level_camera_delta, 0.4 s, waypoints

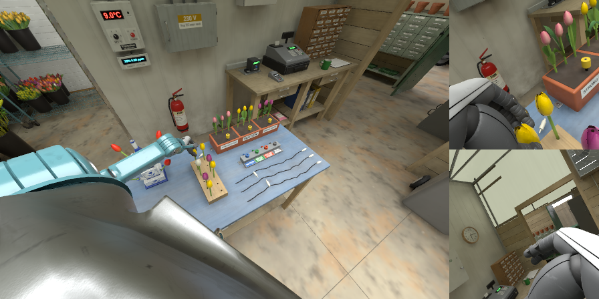R 361 -78 179, -33 22 92, 88 -28 38, 96, tips 15 -12 123, 21 106 124, 4 106 125. L -154 583 497, 32 95 8, 23 1 -97, 21, tips 15 -30 124, 21 -64 125, 4 -67 125. Base. Head 34 49. Camera 777, 0 75 66, 100 0 0

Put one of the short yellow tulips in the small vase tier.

L500473500500500500496t500498499i500502499m500502499 B500500500
